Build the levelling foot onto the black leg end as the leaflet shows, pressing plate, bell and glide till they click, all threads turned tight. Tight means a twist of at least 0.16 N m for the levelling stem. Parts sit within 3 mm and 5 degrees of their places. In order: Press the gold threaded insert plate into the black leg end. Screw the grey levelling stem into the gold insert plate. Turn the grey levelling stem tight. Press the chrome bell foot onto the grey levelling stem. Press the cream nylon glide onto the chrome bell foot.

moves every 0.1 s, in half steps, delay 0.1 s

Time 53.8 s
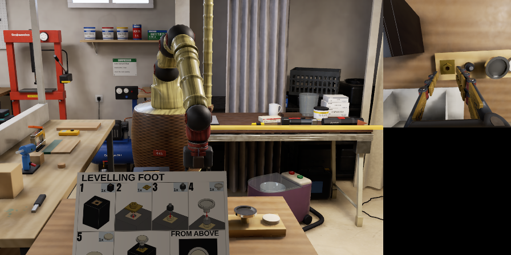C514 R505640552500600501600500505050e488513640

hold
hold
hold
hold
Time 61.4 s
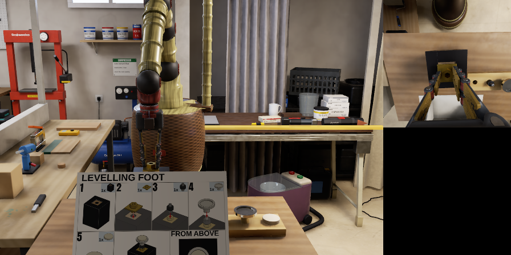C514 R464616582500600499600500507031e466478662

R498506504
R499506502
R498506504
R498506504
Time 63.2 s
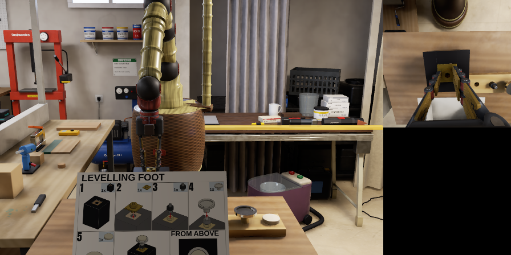C514 R464621582500600499600500507031e466481660

R500542509
R500542509
hold
hold
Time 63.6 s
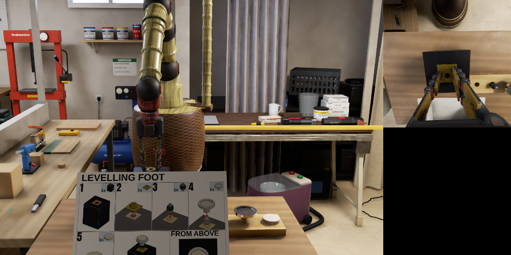C514 R464622582500600499600500507031e466483659

R499524506
R500510504
R500500504
R499492502
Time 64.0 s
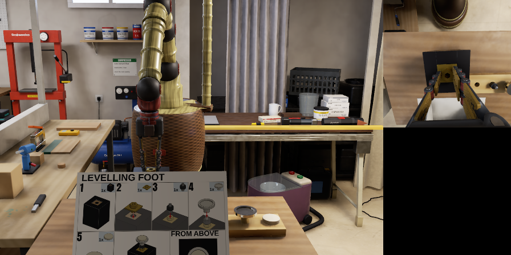C514 R464622582500600500600500507031e466482659

R499490502
hold
hold
R499488502
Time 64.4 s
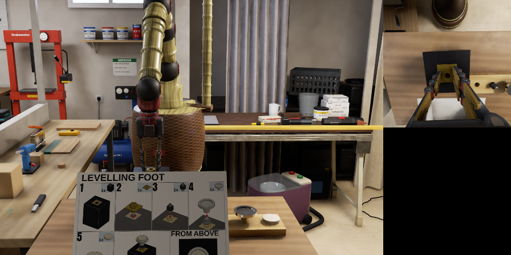C514 R464622582500600500600500507031e466481660

hold
hold
R498494504500500500500
hold
hold
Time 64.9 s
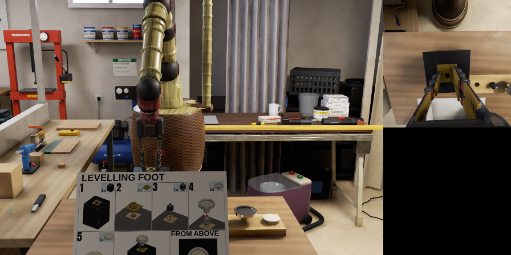C514 R464622582500600499600500507031e466481660

hold
hold
hold
R498494504500500500500
hold
R498496504500500500515
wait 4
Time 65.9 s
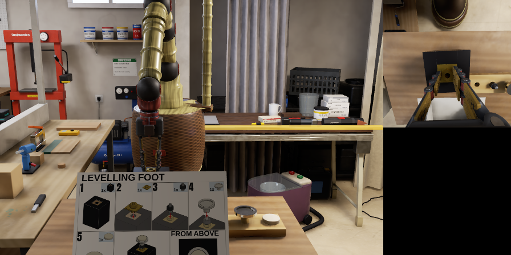C514 R464621582500600499600500507034e466481660

hold
hold
hold
hold
hold
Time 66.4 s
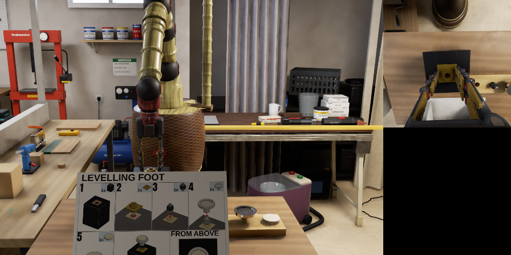C514 R464621582500600499600500507046e466481660

R499494502
R499488502
R499482502
R501476503
R505460498
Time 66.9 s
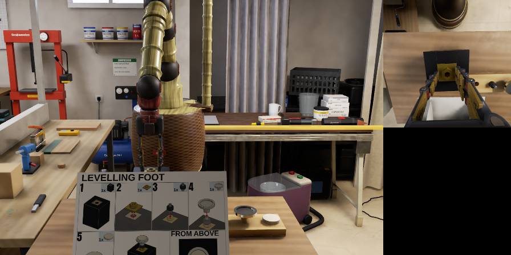C514 R464619582500600499600500507046e466480661

R514446491501496498506
R526454484501486498500
R535476480500474500500
R543494475500464500500
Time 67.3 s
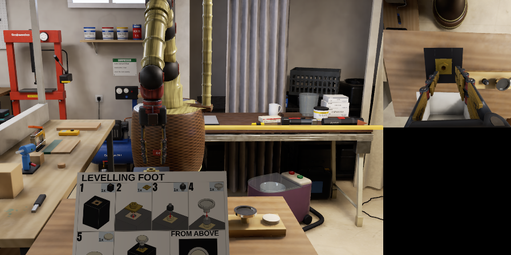C514 R468611579501600500599500514048e468477663

R547502471500462500500
R553508469500462500500
R554510470501462498500
R556512471499462497500
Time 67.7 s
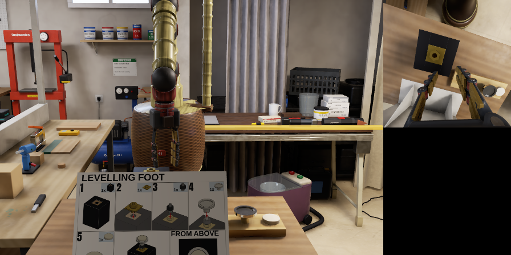C514 R479612572500600501591500540052e473481659

R556514471498462499500
R557518473498460499500
R556518475498462499500
R557518478499462497500
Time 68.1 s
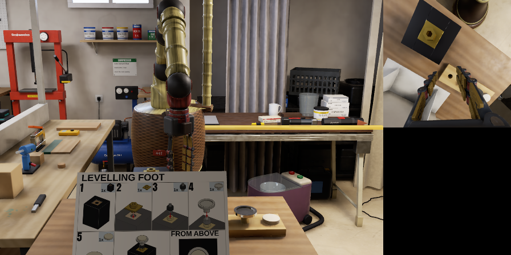C514 R493617565500600501574500567052e481490652

R557518478499462497500
R558522481498462499500
R557524482498462499500
R558524485498462499500
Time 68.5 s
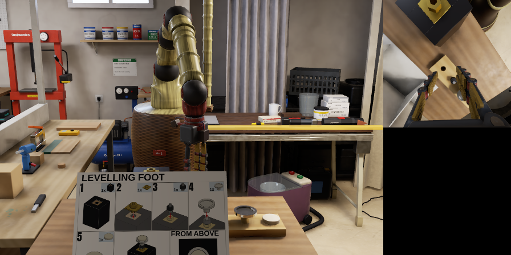C514 R504621561500600501555499583052e486495649

R558526485498462499500
R554528488498462499500
R549528489499462497500
R543528491499462497500
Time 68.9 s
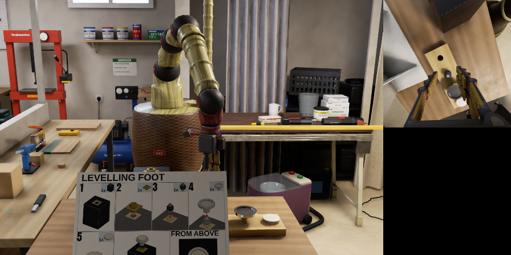C514 R516628557500600501530499595052e493504646

R536532492498462499500
R530540495498464499500
R524544497498468499500
R514536499498478499500
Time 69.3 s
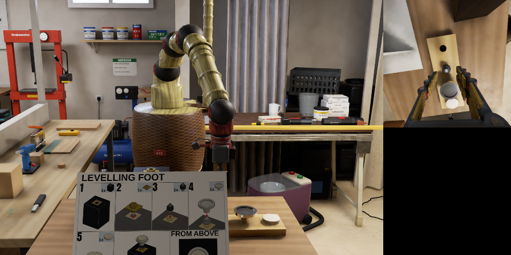C514 R524636555500600501503499600052e497512643

R506520501498486499500
R500504504
R497498505
hold
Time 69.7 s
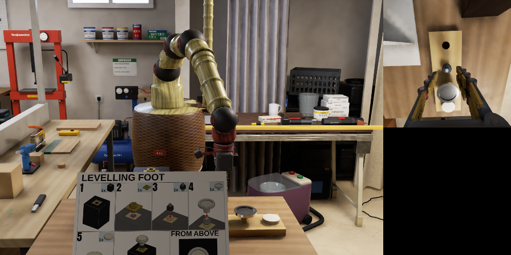C514 R526641554500600500494500600052e499516642

hold
hold
R499508502
R498522504
R496540503
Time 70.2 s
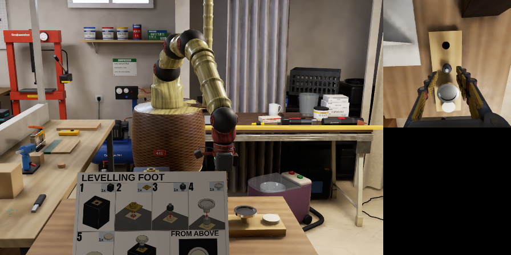C514 R526641554500600500495500600052e499517641

R497548501
R496544503
R496530503
R496510503
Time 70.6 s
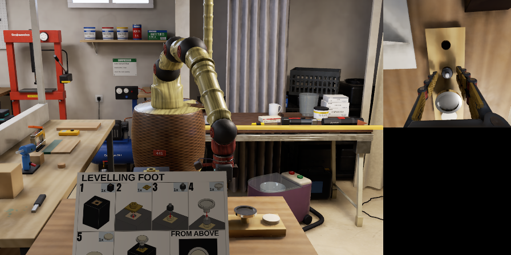C514 R526652554500600500495500600052e499525639

hold
R498494504
R498496504500500500469
hold
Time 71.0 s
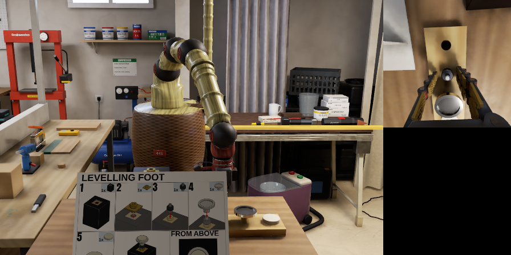C514 R525653554500600500495500600052e499525639

hold
hold
hold
hold
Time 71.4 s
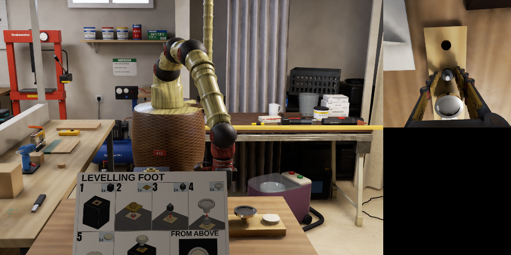C514 R525654554500600500495500600041e499526639

hold
hold
hold
hold
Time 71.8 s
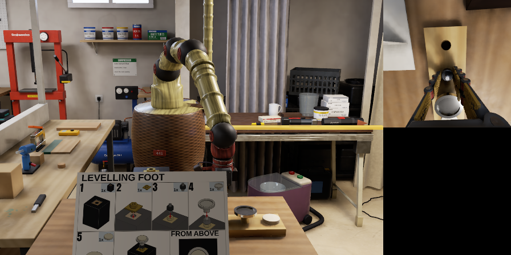C514 R525653554500600500495500600032e499526639

hold
hold
hold
R498492504
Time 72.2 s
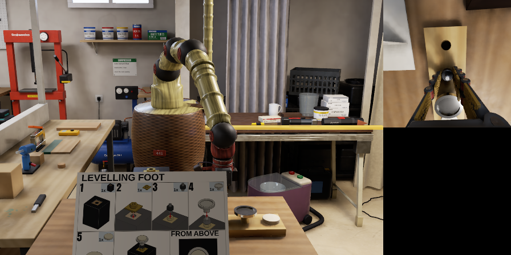C514 R525653554500600500495500600032e499526639

R498486504
R499472502
R499446502
R495422504
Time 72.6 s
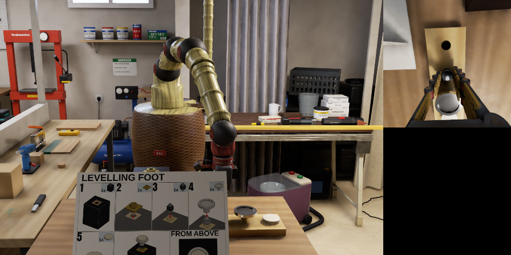C514 R525650554500600500495500600032e499524639

R478410511500498500500
R459412522500492500500
R443422527501480498500
R437432530503468499500
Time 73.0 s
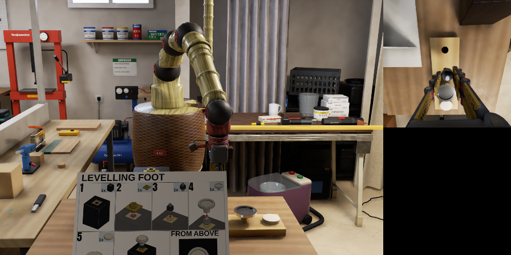C514 R518631557501600499488501599032e494506645

R428436534502462501500
R420434537502460501500
R418434540502460501500
R418438540500460500500
